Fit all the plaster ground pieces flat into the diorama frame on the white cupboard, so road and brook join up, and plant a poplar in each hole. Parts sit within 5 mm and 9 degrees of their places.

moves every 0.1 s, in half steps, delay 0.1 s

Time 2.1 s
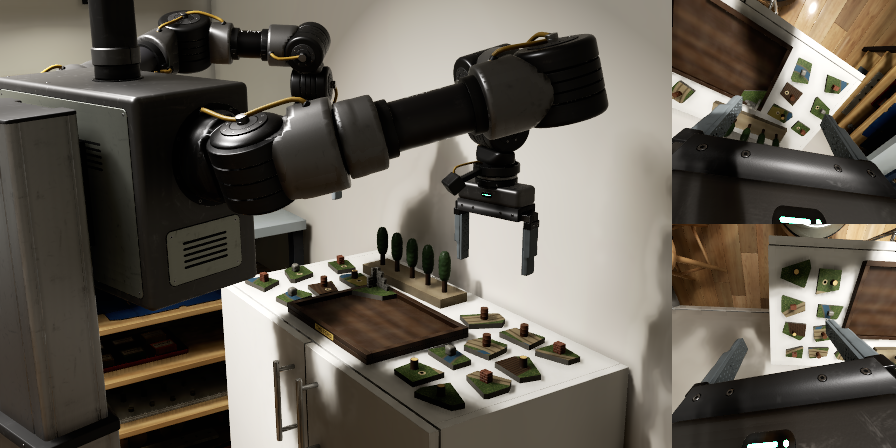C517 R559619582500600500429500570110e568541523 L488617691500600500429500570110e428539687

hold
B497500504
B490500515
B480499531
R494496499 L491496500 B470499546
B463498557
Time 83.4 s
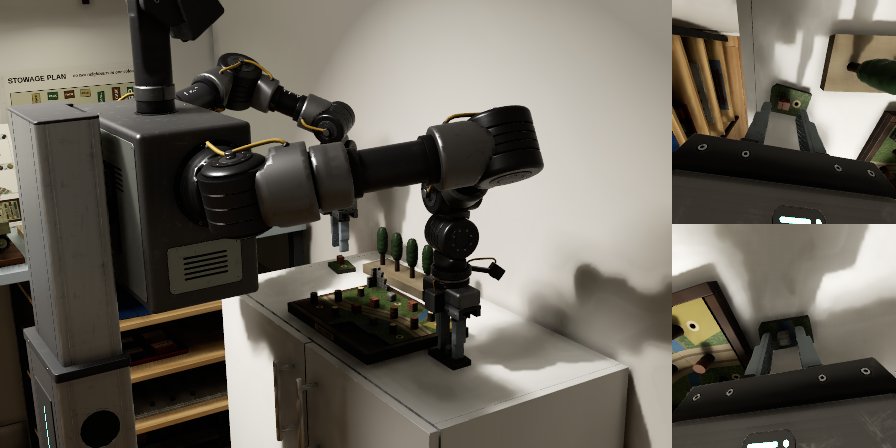C517 R547672617500600500547500412025e559569566 L499663746500600500536500407036e444566747

hold
hold
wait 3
R497478501
R492456503
R472440515499500502500e490450511
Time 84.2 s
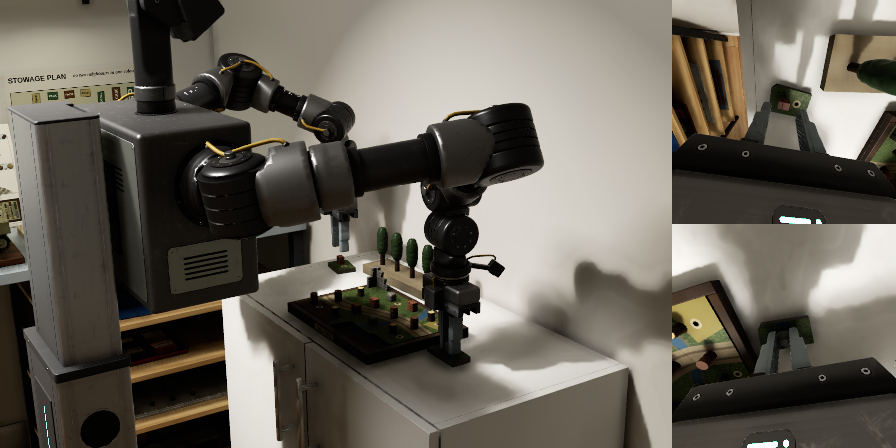C517 R547669617500600500547500412016e558568566 L499663746500600500536500407036e444566747

R447436530497498505500
R416448548495498506500
R392464560494498508500
R378482567493498510500
R378492567495498511500
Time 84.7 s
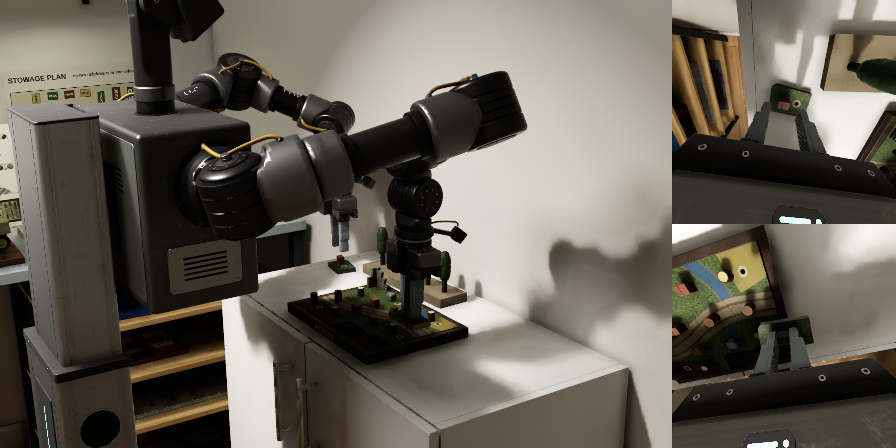C517 R527656627496600497548499412016e554559578 L499663746500600500536500407036e444566747

R390506559496498509500e464512596
R407516552498498508500e463516584
R438522534499498506500
R467522517
R488516505
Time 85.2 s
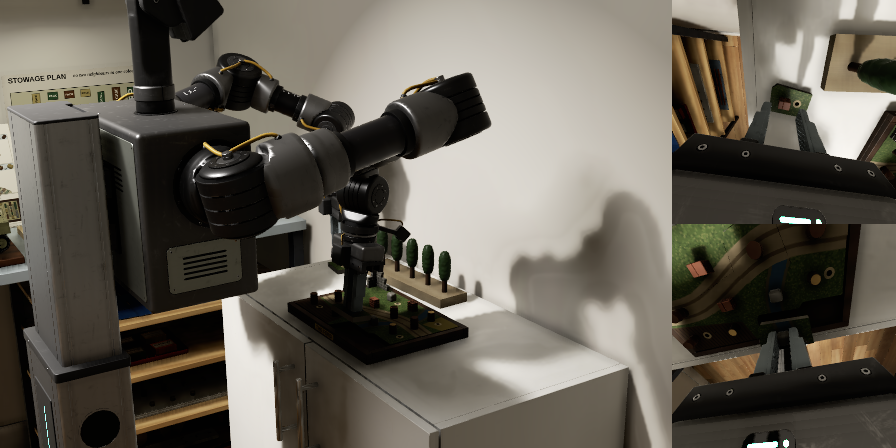C517 R504659640489599493550500413016e545562601 L499663746500600500536500407036e444566747

R497512501
hold
R500504500
hold
hold
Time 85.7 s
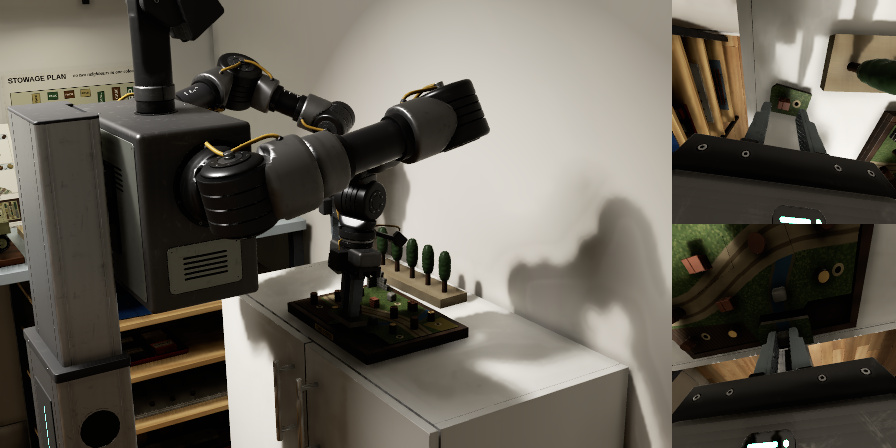C517 R503662641489599494550500413016e545564603 L499663746500600500536500407036e444566747

hold
R502508501 L500510500
R504518502497498501500 L498522499
R502522501 L498534499
R499518502 L500536500
R499512502 L500528500
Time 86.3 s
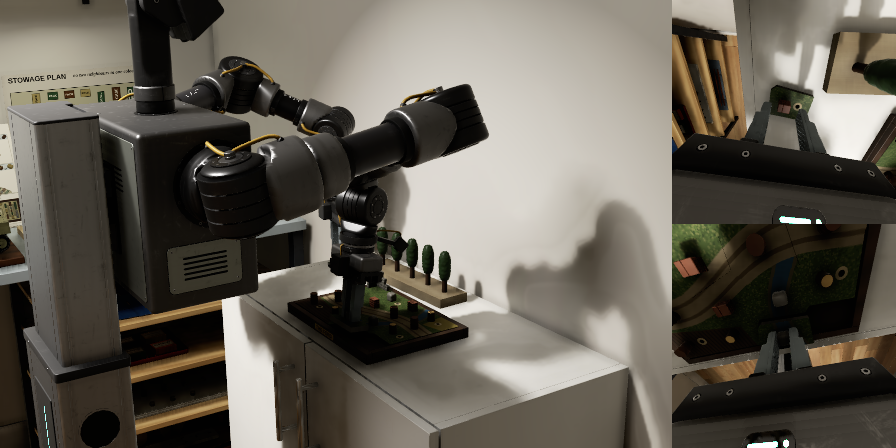C517 R503665641489599492551499414016e544567604 L499667746500600500536500407036e445569747

R502504501 L500518500502500501464
R502500501504500497500
R501500503505500494500
R499504502509500487500
R500506500509500482500
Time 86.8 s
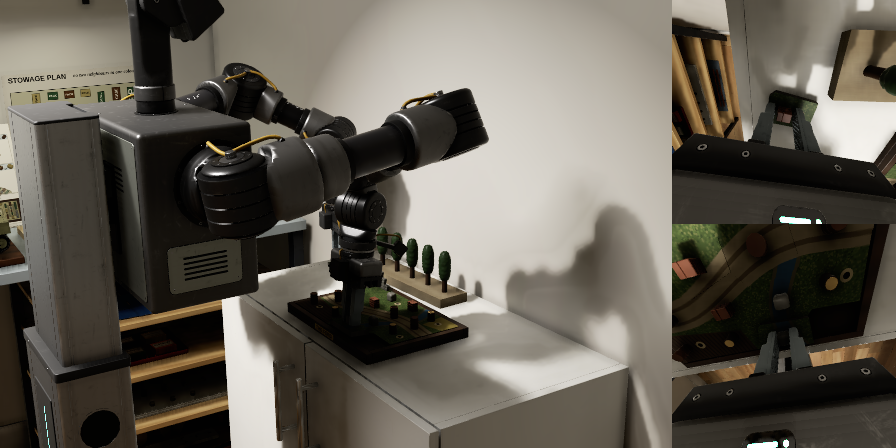C517 R504667641490599494551500414016e544568604 L499672746500600501536501407019e446572747

R500510500507500486500
R501510503504500493500
R501508503
R502504501
hold
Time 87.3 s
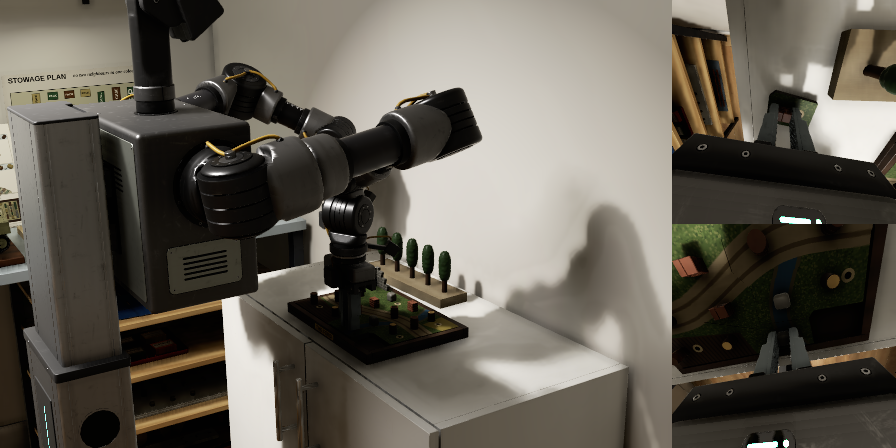C517 R503669641500600499551499414016e542568607 L499672746500600501536501407017e446572747

hold
hold
hold
R501500503501500498515 L501488494
R501498503501500498512 L502472483
R501496503 L503458457498498499500
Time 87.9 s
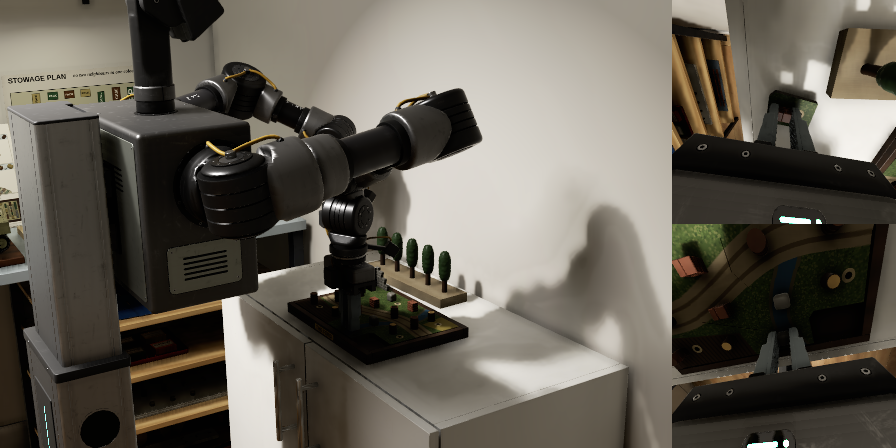C517 R503669641500600500550499414016e542568607 L499670745500600501536501407017e446571747

R500490500 L506450429497498501500
R501476494 L509446400496496503500
R507462486500500500532 L511446378496496504500
R523454462500502500500 L512446368496496504500e543464463
R538450436499504502500 L513448366496494503500e549464455
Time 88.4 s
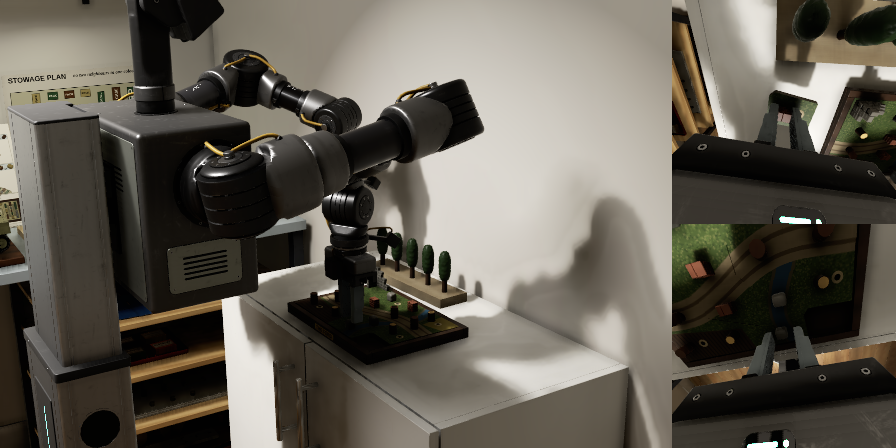C517 R505663640501600500550499414028e543565605 L501657722499600498539499408017e449564744

R553450410499506502500 L513460366496494503500e553474451
R565452392500508500500 L513478366496496504500e560490447
R570452381500508500500 L513494366496496504500e565502441
R571454379499508502500 L512504368496494503500e564508438
R571452379497508501500 L512510368495494502500e566516430
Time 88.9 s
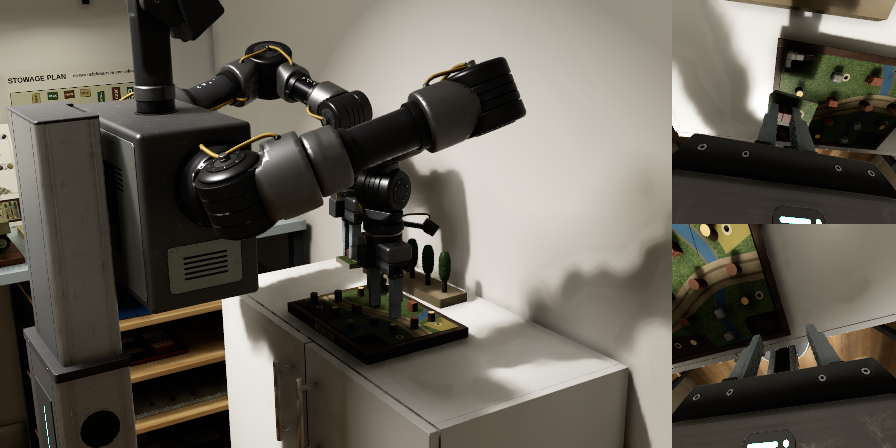C517 R520650614500600500545500411060e553553576 L505650687496600495543498410017e464558730

R569452383498506499500 L514512368495494502500e565518423
R562452392498506499500 L512514368496494503500e563516413
R552454409498506499500 L511512369496496503500
R536462440 L512512368496496503500
R520472470499502502500 L512514372495496502500
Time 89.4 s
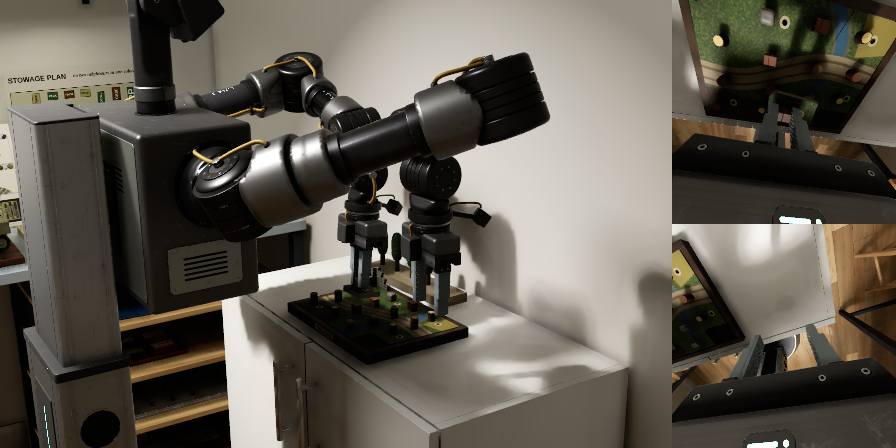C517 R536638587500600500540500408060e552547535 L509654652494599492548496412017e481562709

R509484491 L510520389495496502500
R503494499498500499500 L509526411497496501500
L506524443
L503518468498498499500
L499512488
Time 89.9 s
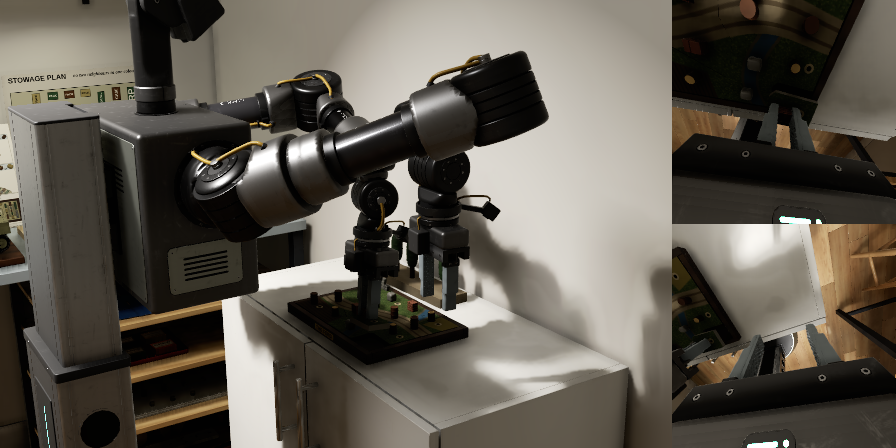C517 R538635585500600500539500408060e550546529 L511659629493599490551495414017e490569688

L499510497
L501506503
L500504500
L500502500
hold
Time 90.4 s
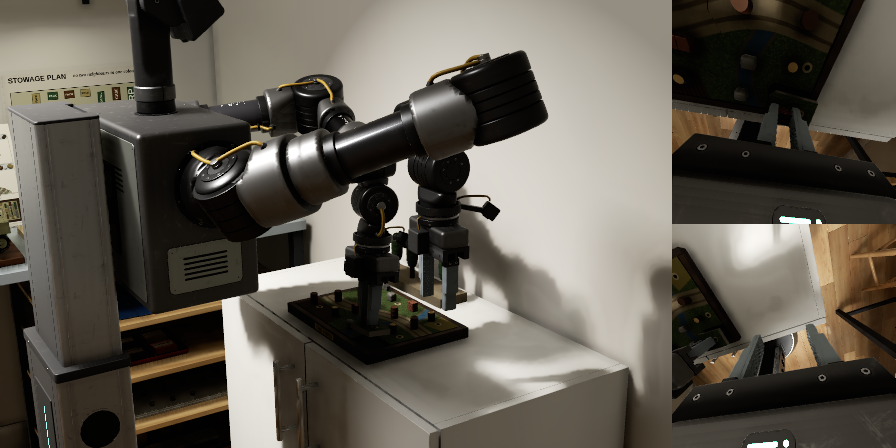C517 R538635585500600499539499408060e550546529 L511661628493599489551494414017e491571687

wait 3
L499510502
L499520502
L499522502500498500500
L499516502
L499510502
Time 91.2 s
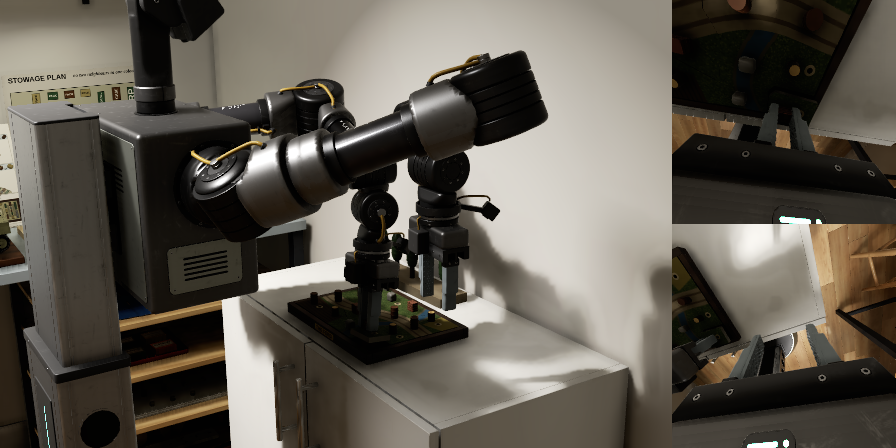C517 R538635585500600499539499408060e550546529 L511664628493599489551494414017e491574687

hold
L501502503503500499500
L501502503506500496500
L500506500512500493500
L498508499518500491500
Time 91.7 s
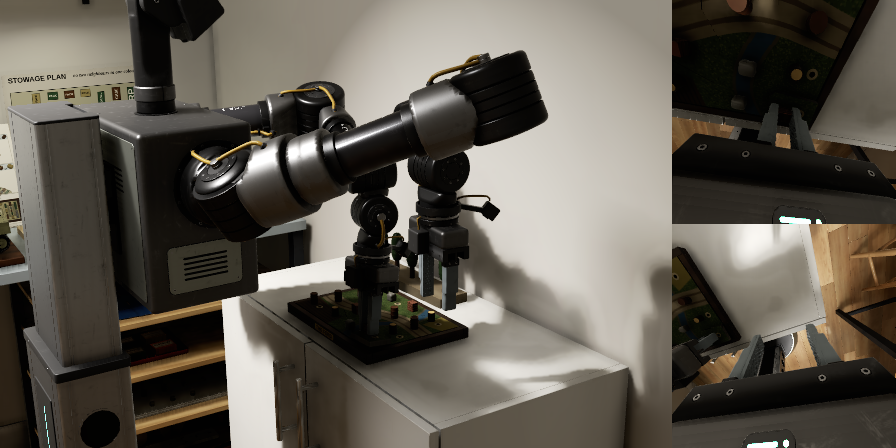C517 R538635585500600499539499408060e550546529 L511666629494599491552495414017e491574686

L500510500515500492500
L499510502
hold
L501504503
hold
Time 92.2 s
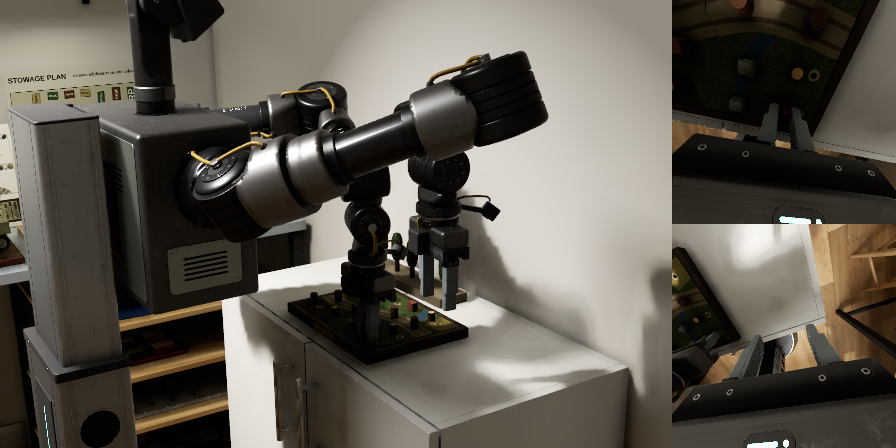C517 R538635585500600500539500408060e550546529 L511668628499600500551501414017e492574680

L499502502501500498500
hold
hold
L499498502502500501514
L499496502502500501512
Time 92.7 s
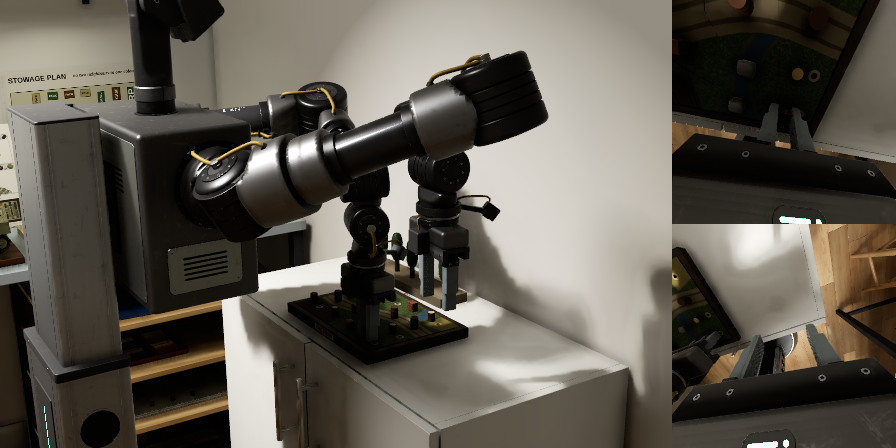C517 R538635585500600500539500408060e550546529 L511669629500600500551500414017e492574680

L500494500500500500500
L501492498
L502480501500498500500
L504468506500494500511
L509464522500480500500
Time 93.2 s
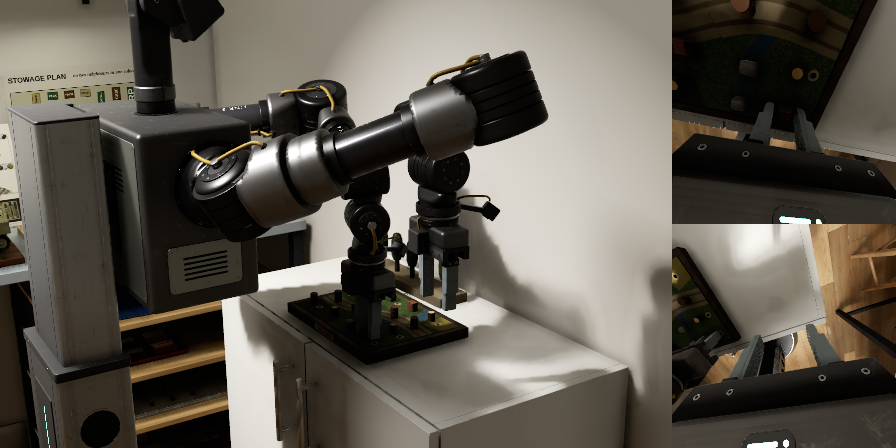C517 R538635585500600499539499408060e550546529 L511666629499600501552501414029e492573680

L518466540500462500500e490470533
L529472563500442500500e486462542
L539474579500426500500e483472552
L545474589500416500500e481486560
L544476591500414500500e481476548
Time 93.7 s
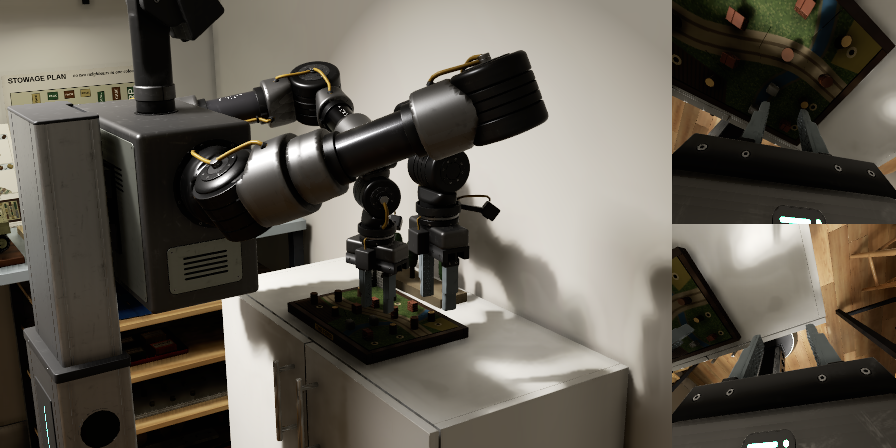C517 R538635585500600500539500408060e550546529 L517658641499600501581501442040e489565689

L545476594500412500500e480476544
L545474594501410498500e481484542
L543474593501412498500e484484532
L545474594500412500500e488490525
L546474592500412500500e491494518
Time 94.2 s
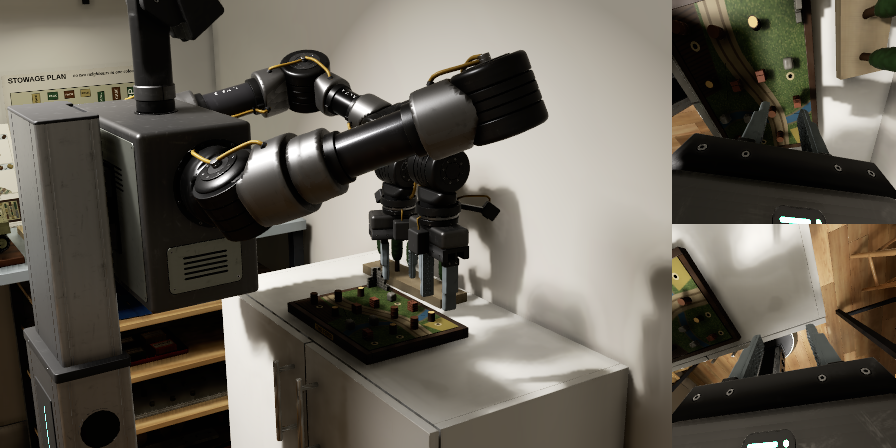C517 R538635585500600500539499408060e550546529 L529652666500600500598500518040e484560701

L544476591500412500500e493488510
L544478591503414499500
L543480588503416499500e503502495
L539486579500424500500e508510488
L534490566500438500500e508510484
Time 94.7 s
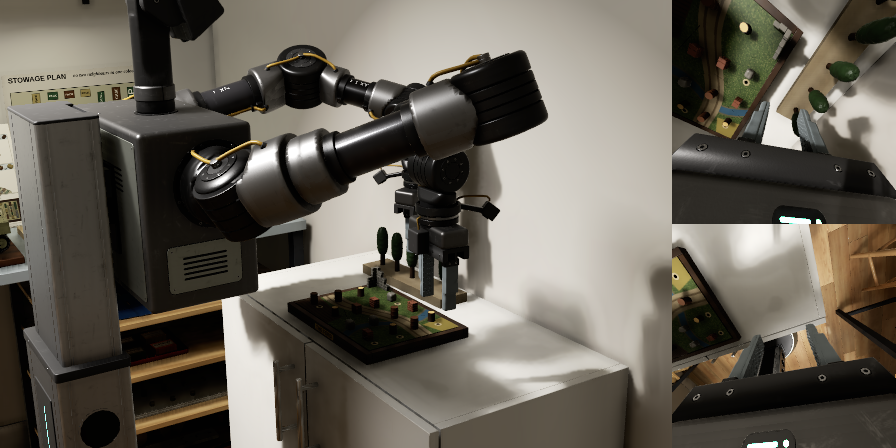C517 R538635585500600499539499408060e550546529 L540646690499600500556500583040e483559703

L521494544501460498500e508510488
L511496523501478498500
L505500509
L501504503
hold
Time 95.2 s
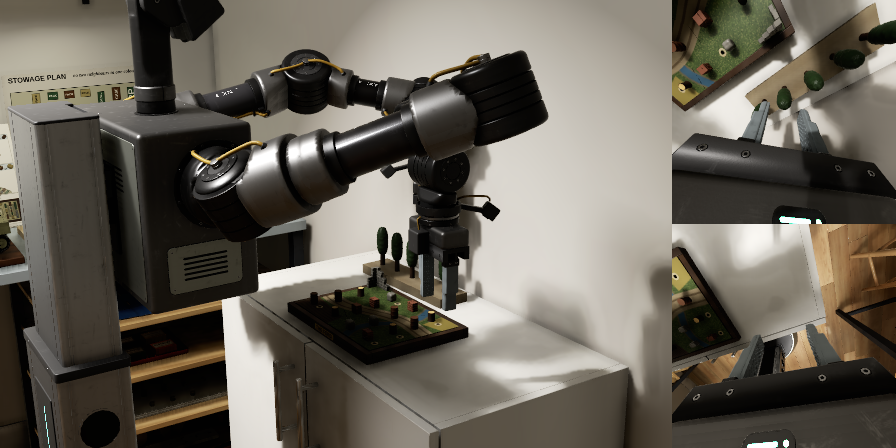C517 R538635585500600499539499408060e550546529 L545644700500600499525501597040e484562701

hold
hold
L498514499
L496528500
L497544501
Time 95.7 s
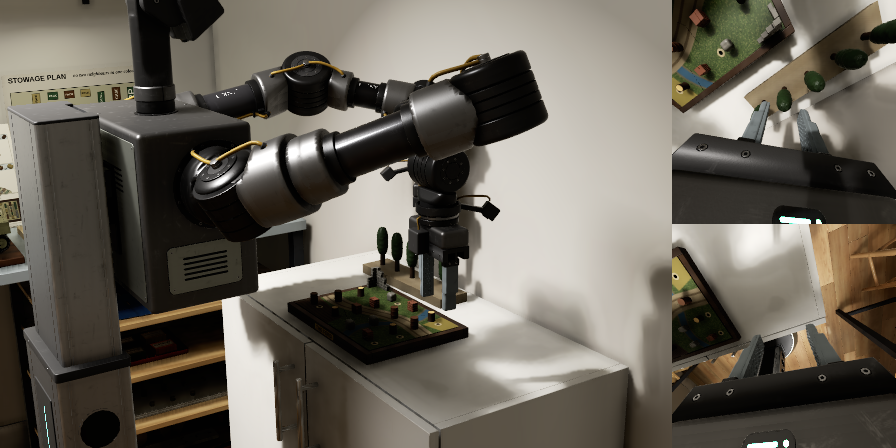C517 R538635585500600500539499408060e550546529 L545646700500600500526500597040e484562701

L500550500
L500552500
L500544500
L500534500
L498522499
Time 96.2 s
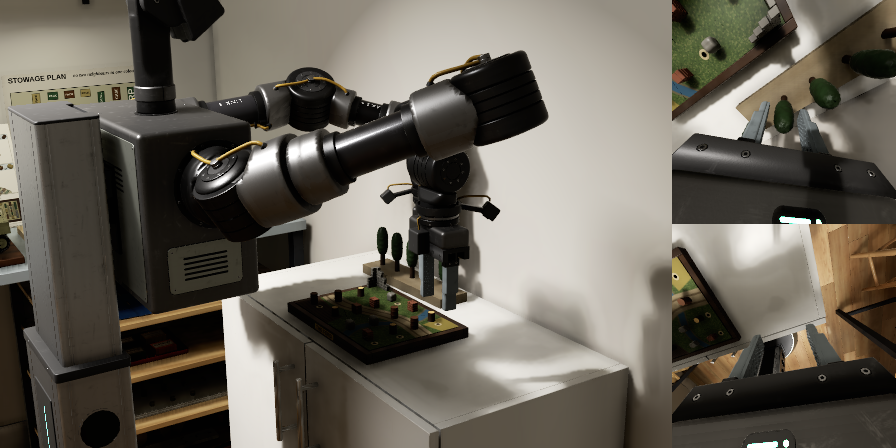C517 R538635585500600499539499408060e550546529 L545658700500600500526501597040e485570702

hold
L500502500
hold
L500500500502500501460
hold
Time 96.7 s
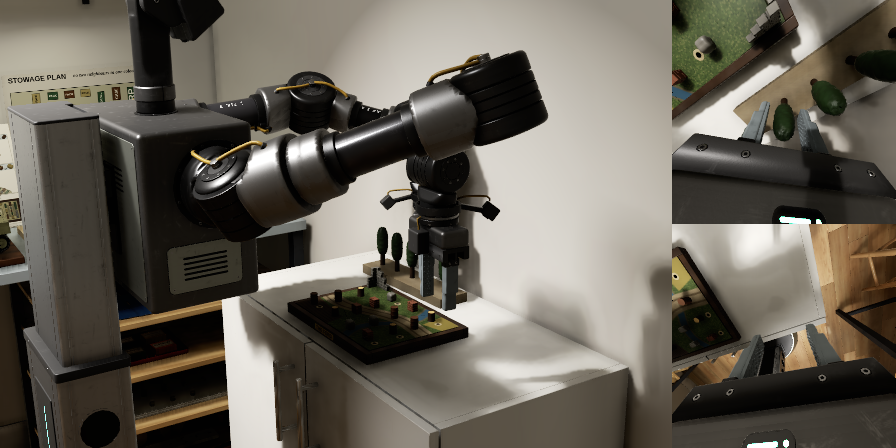C517 R538635585500600499539499408060e550546529 L545660700500600500526500597040e486572702

hold
hold
hold
hold
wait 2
L500482500
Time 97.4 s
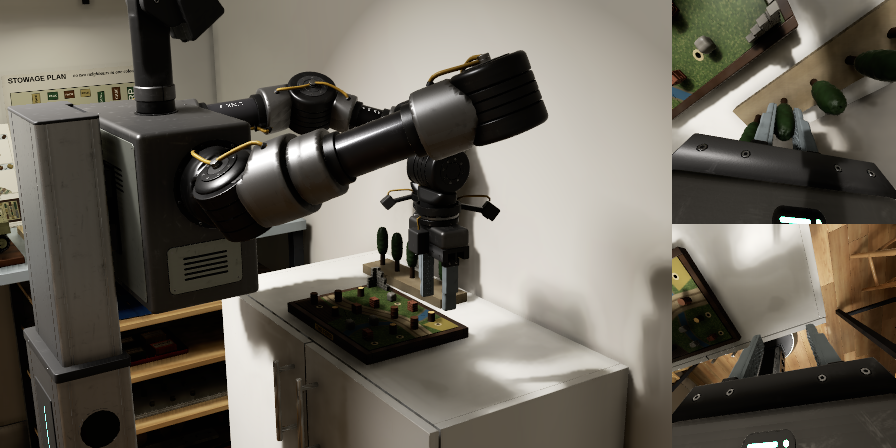C517 R538635585500600499539499408060e550546529 L545660700499600500526500597022e486572701

L498464499
L496458496
L491466487
L477472464
L461476438e483470525
